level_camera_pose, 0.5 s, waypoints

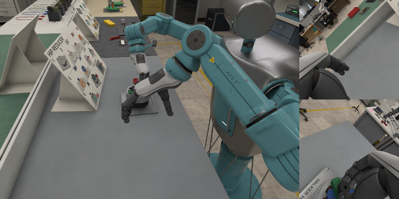R -14 461 736, 0 100 2, 21 2 -98, 16, tips 14 32 123, 23 63 125, 6 61 124. L 9 349 417, -1 100 0, 99 1 17, 96, tips 15 12 123, 21 -106 124, 4 -106 125. Base. Camera 1409, 2 58 81, 100 -3 0
R497615434500600502521502402016t500500500i500500500m500500500 L502587354499600500599501517096t500500500i500500500m500500500 B500500500

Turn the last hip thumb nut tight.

R497615434500600500434500425000t504513496i499493498m500495499
